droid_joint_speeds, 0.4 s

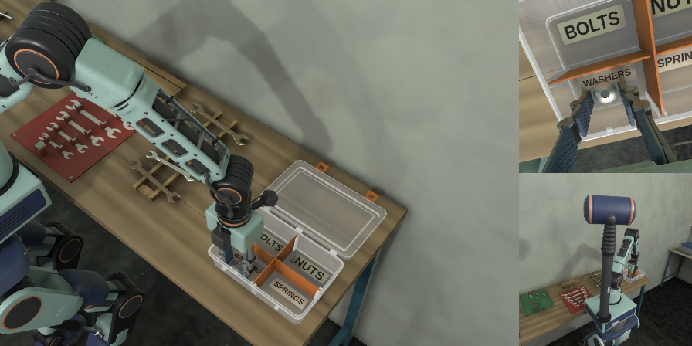R joints 65 44 3 96 -4 39 -60, 267 -467 825, -1 0 -100, 0 -100 0, 42. Torso joints 347. Base. Camera -140 -866 1851, 48 40 -79, 64 -77 0

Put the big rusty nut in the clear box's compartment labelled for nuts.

[0.01, -0.17, 0.01, 0.00, 0.01, 0.17, -0.01, 0.70, 0.000, 0.000, 0.000, 0.000]
